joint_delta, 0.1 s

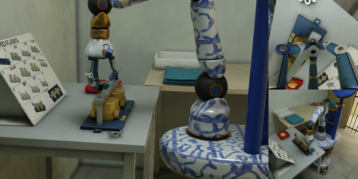R joints -12 5 9 102 -2 73 23, 427 130 144, 2 -1 -100, 100 -3 2, 18, tips 0 -18 145, 14 8 145, -14 8 145. Torso joints 361. Base. Camera 222 1305 420, 8 -97 -24, -100 -8 2

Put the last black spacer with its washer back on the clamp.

R500501500509500489500485t500503498i495497498m505497498 B500500500
